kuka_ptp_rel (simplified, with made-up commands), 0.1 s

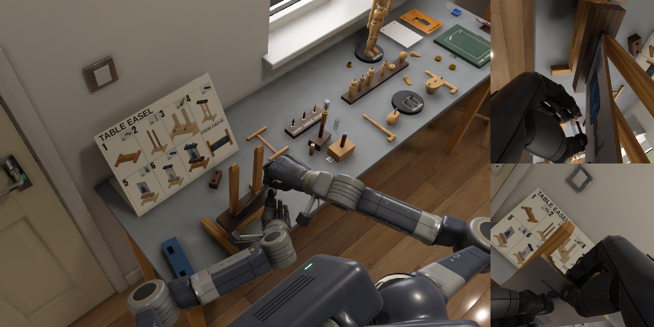R joints 68 78 -91 112 54 -32 22, 542 -160 293, 44 19 -88, 72 50 47, 0, tips 15 39 124, 21 53 126, 4 52 125, -12 49 122, -27 47 109. L joints -7 54 -76 85 5 -74 -114, 532 -160 228, 93 -38 0, 0 0 100, 24, tips 15 -27 124, 20 -67 125, 4 -66 125, -12 -67 122, -27 -69 109. Torso joints 623. Base. Camera -69 124 1268, 57 -20 -80, -34 -94 0

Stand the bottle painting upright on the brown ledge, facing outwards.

R: PTP_REL {A1 -0.44, A2 0.73, A3 0.06, A4 -0.39, A5 1.01, A6 -0.38, A7 -0.15}
L: GRIP(24.7)
